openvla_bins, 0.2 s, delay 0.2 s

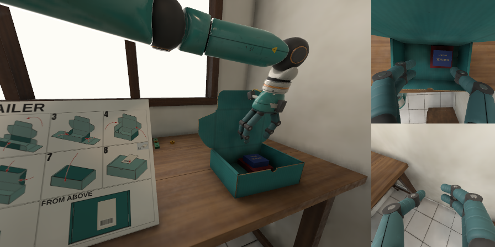R 544 94 63, 56 48 68, 71 16 -69, 30, tips 0 -24 145, 12 23 147, -12 23 147. L 234 40 410, -6 88 48, 97 -7 24, 68, tips 0 43 146, 12 -42 147, -12 -43 147. Base. Head 46 14. Camera 284, 0 -97 -24

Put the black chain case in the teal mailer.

128 128 128 128 128 128 61 128 128 128 128 128 128 128 128 128 99 108 116 125 127 127 123 128 126 128 128 130 128 128 130 128 128 128 128 128 128
